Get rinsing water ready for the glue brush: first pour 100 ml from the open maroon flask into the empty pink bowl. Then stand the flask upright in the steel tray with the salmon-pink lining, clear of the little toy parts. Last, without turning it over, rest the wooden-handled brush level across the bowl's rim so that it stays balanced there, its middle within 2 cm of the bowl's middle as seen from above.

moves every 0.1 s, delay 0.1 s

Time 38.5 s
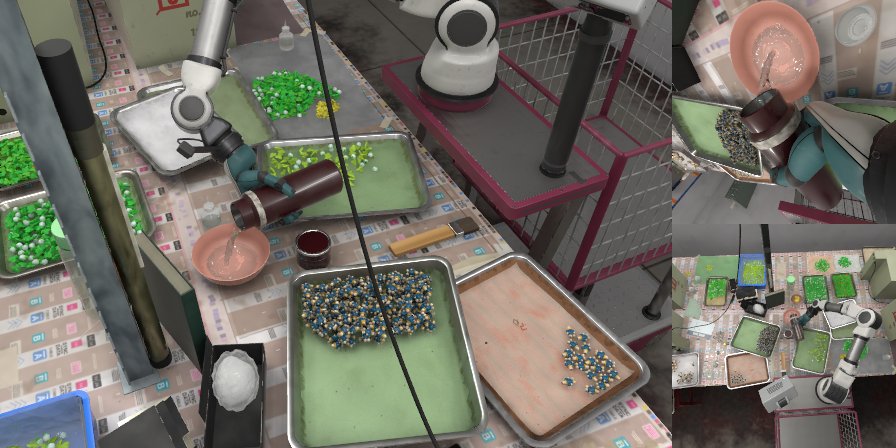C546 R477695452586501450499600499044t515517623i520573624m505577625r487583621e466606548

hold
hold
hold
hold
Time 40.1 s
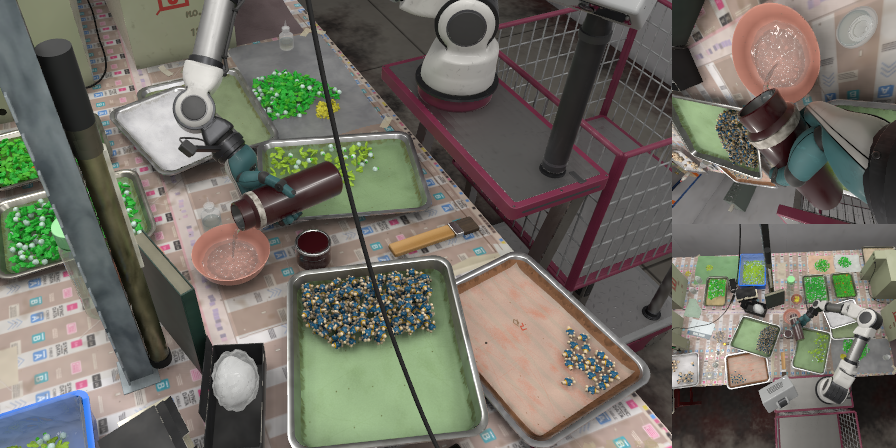C546 R477696452586503450495600496044t516516623i521573625m505577625r487583621e466606549

R503499501494500510500
R502498500
R501498499499501502500
hold
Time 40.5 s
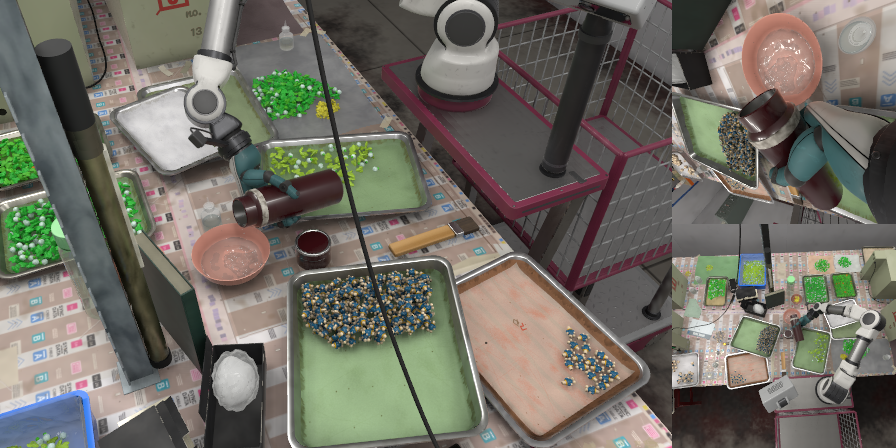C546 R478697452586508449484598489044t515516623i521573625m505577625r487583621e467604552

R501498500501500500500
hold
hold
hold
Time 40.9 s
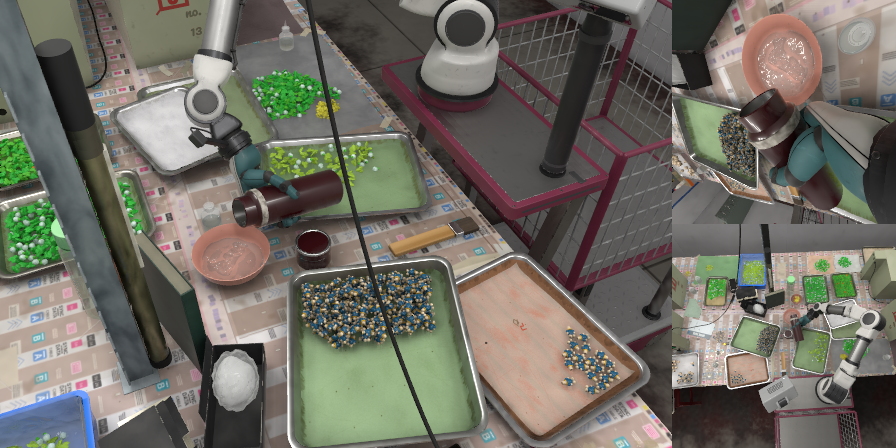C546 R478697452586509449484598489044t515516623i521573625m505577625r487583621e467604552

hold
hold
hold
hold
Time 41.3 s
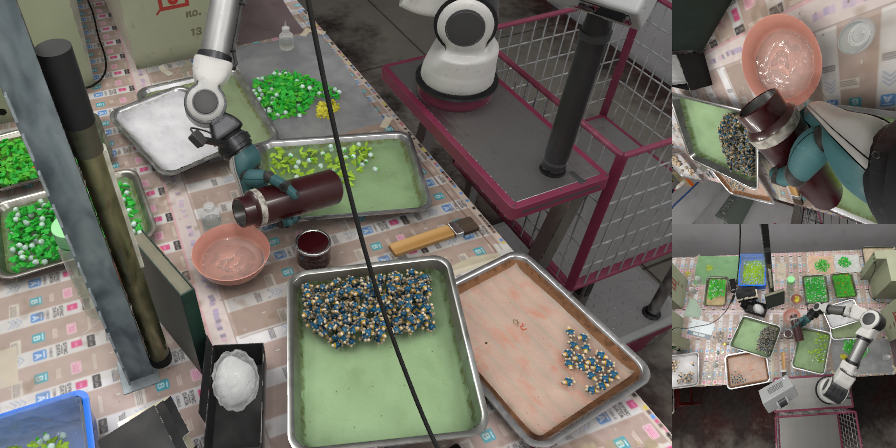C546 R478697452586509449484598489044t515516623i521573625m505577625r487583621e467604552

hold
hold
hold
hold
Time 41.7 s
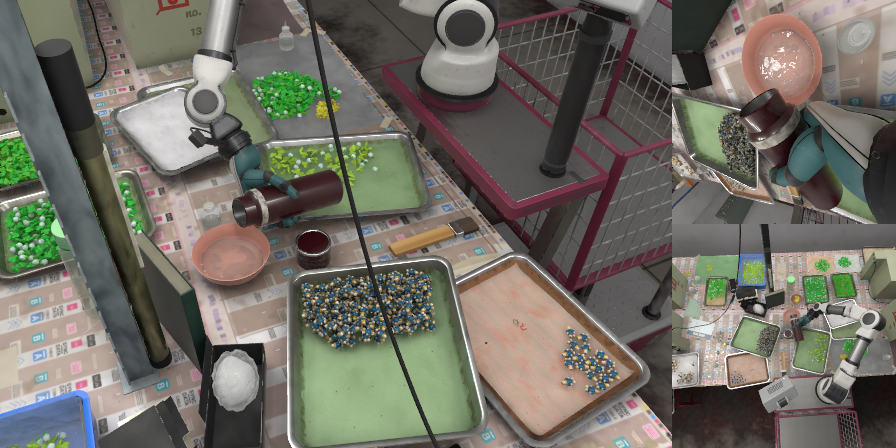C546 R478697452586509449484598489044t515516623i521573625m505577625r487583621e467604552

hold
hold
hold
hold
